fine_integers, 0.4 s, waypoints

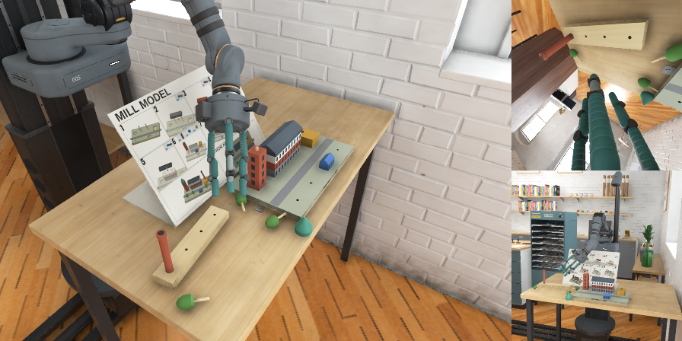R 700 -78 140, 44 -61 -65, -45 48 -75, 53. Base. Camera 1066 -548 650, -43 67 -61, 84 54 0
69950,-7833,13981,-9369,25017,-11772,5272,0,0,0

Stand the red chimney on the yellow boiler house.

65049,-19423,10224,-9395,28125,-15075,5273,8,2,0
